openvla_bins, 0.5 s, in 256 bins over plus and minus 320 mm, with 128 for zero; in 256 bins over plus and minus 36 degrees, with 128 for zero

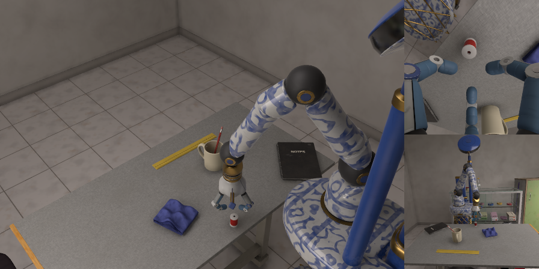R 102 234 1443, 6 71 70, -83 -35 43, 46, tips 0 -31 133, 27 15 132, -26 15 133. Camera 1191, -1 -77 -64

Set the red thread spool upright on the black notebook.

130 140 131 118 123 133 82 128 128 128 128 128 128 128 128 128
